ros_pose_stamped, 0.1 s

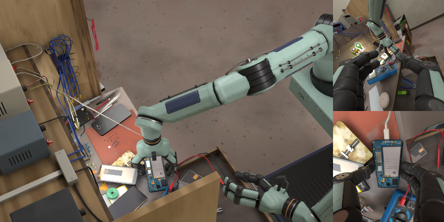R 761 -223 22, 2 8 -100, -92 38 1, 69, tips 0 -48 176, 15 42 177, -15 45 178. L 605 30 205, 43 -89 -16, -82 -31 -47, 50, tips 0 37 177, 15 -35 178, -15 -35 178. Camera 1133 664 1650, -26 -54 -80, -88 47 -3
right_pose: {position: {x: 0.7615, y: -0.2228, z: 0.0221}, orientation: {x: -0.554, y: 0.831, z: 0.028, w: 0.029}}
right_gripper: {position: 0.0692}
right_thumb: {thumb_x: 0.0000, thumb_y: -0.0480, thumb_z: 0.1760}
right_index: {index_x: 0.0152, index_y: 0.0423, index_z: 0.1770}
right_middle: {middle_x: -0.0152, middle_y: 0.0452, middle_z: 0.1780}
left_pose: {position: {x: 0.6046, y: 0.0301, z: 0.2053}, orientation: {x: 0.525, y: -0.553, z: 0.616, w: 0.197}}
left_gripper: {position: 0.0496}
left_thumb: {thumb_x: 0.0000, thumb_y: 0.0368, thumb_z: 0.1765}
left_index: {index_x: 0.0152, index_y: -0.0354, index_z: 0.1783}
left_middle: {middle_x: -0.0152, middle_y: -0.0352, middle_z: 0.1782}

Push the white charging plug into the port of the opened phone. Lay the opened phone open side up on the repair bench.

right_pose: {position: {x: 0.7606, y: -0.2231, z: 0.0192}, orientation: {x: -0.554, y: 0.831, z: 0.030, w: 0.029}}
right_gripper: {position: 0.0878}
right_thumb: {thumb_x: 0.0000, thumb_y: -0.0571, thumb_z: 0.1760}
right_index: {index_x: 0.0152, index_y: 0.0564, index_z: 0.1780}
right_middle: {middle_x: -0.0152, middle_y: 0.0521, middle_z: 0.1780}
left_pose: {position: {x: 0.6048, y: 0.0299, z: 0.2052}, orientation: {x: 0.526, y: -0.553, z: 0.616, w: 0.197}}
left_gripper: {position: 0.0498}
left_thumb: {thumb_x: 0.0000, thumb_y: 0.0369, thumb_z: 0.1765}
left_index: {index_x: 0.0152, index_y: -0.0358, index_z: 0.1782}
left_middle: {middle_x: -0.0152, middle_y: -0.0357, middle_z: 0.1781}
